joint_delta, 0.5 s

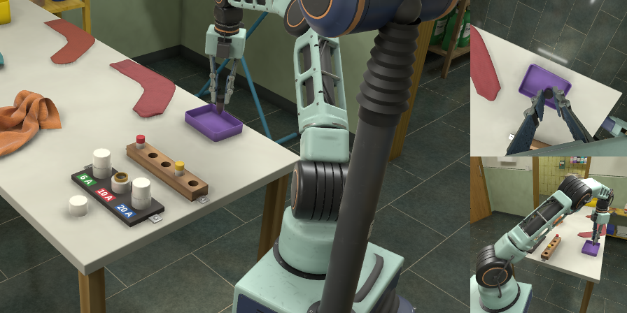R joints 57 50 34 62 -26 74 -142, 516 -402 102, 2 -1 -100, -90 -44 -1, 21. Torso joints 274. Base. Camera -319 921 897, 43 -73 -53, -83 -55 8

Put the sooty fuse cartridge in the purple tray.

R501517491526493458507480 B500500500
